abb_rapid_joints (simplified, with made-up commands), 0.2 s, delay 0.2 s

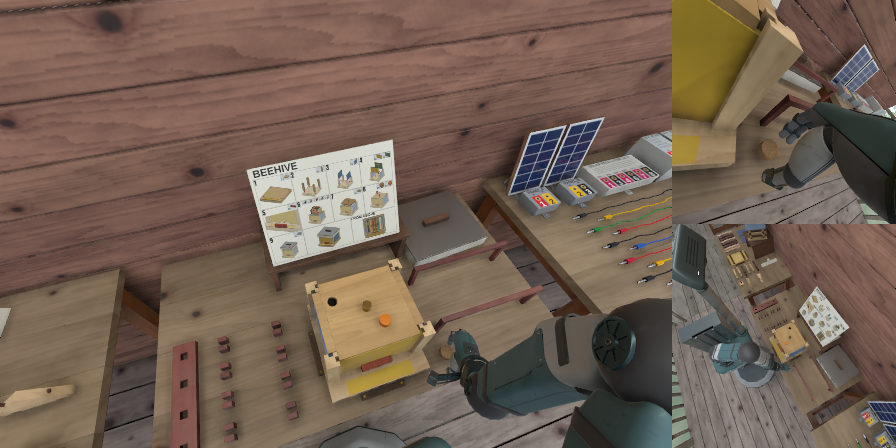R joints -50 44 138 -39 0, 309 315 69, 1 0 -100, 65 76 0, 54, tips 15 12 124, 21 81 125, 4 82 125. Torso joints 689. Base. Head 70 53. Camera -35 242 873, 21 57 -79, 94 -35 0
MoveAbsJ [-49.5,43.7,138.1,-39.0,-0.4], v10, fine, tool0;
g_MoveTo 54.3;
Set_thumb [15.0,12.0,124.3];
Set_index [21.0,81.3,125.5];
Set_middle [4.3,81.5,125.0];
Set_torso [689.2];
Set_base [0.0,0.0,0.0];
Set_head [69.7,52.6];

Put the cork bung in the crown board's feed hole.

MoveAbsJ [-49.6,50.9,131.8,-39.8,-0.3], v150, fine, tool0;
g_MoveTo 54.6;
Set_thumb [15.1,12.1,124.3];
Set_middle [4.3,81.7,125.1];
